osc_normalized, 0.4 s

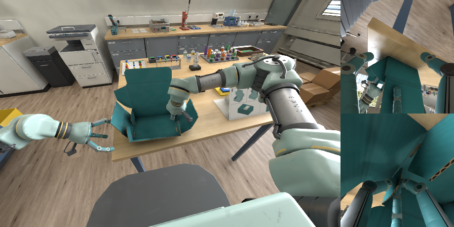R 525 -122 51, 34 -2 -94, 5 100 0, 0, tips 0 -10 145, 4 3 145, -6 3 145. L 443 202 59, 18 -69 -70, 47 69 -56, 109, tips 0 62 147, 54 -31 147, -54 -31 147. Base. Head -11 46. Camera 105 -14 512, 68 -14 -72, -19 -98 0

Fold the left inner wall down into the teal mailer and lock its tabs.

[0.000, 0.000, 0.000, 0.000, 0.000, 0.000, 0.74, 0.000, 0.000, 0.000, 0.000, 0.000, 0.000, 0.000, 0.000, 0.000, -0.012, -0.061, 0.005, -0.030, -0.005, 0.046, -0.54, 0.000, 0.000, 0.000, 0.000, 0.000, 0.000, 0.000, 0.000, 0.000, 0.000, 0.000, 0.000, 0.000, 0.000]
